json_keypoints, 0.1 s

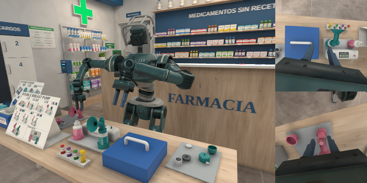R 294 -424 84, 1 0 -100, 1 100 0, 41. L 519 141 269, 42 -8 -90, -18 -98 0, 44. Base. Camera 1165 629 522, -84 -49 -23, -50 87 -2
{"right": {"points": [292.8, -423.4, 203.8, 293.9, -454.3, 83.9, 294.3, -393.4, 83.7]}, "left": {"points": [468.4, 150.3, 377.9, 513.0, 108.9, 269.6, 524.6, 172.2, 269.2]}, "base": [0.0, 0.0, 0.000]}

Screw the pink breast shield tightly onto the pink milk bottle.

{"right": {"points": [292.9, -423.4, 172.8, 293.9, -454.3, 52.9, 294.3, -393.4, 52.7]}, "left": {"points": [468.7, 150.2, 377.7, 513.3, 108.8, 269.3, 524.8, 172.1, 269.0]}, "base": [-0.2, 0.1, 0.000]}
